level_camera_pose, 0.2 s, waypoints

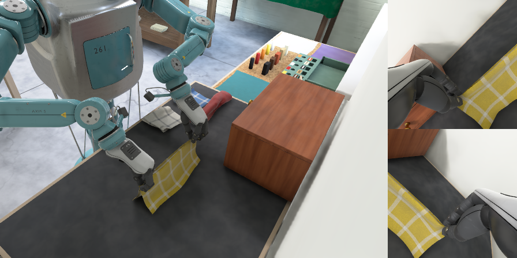R -93 579 426, 7 100 -5, 84 -8 -53, 0, tips 14 35 125, 21 48 125, 5 49 125. L 36 580 605, 6 100 -5, -78 8 62, 0, tips 15 -36 125, 22 -50 125, 4 -49 125. Base. Camera 687, 4 67 74, 100 -6 0
R477645357507600495584492447000t500500500i500500500m500500500 L509645401506600495422508562000t500500500i500500500m500500500 B500500500

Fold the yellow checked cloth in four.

R479641355511599493584487447000t503517494i499491496m500496498 L512641399510599492422513561000t502485495i498510496m500504498
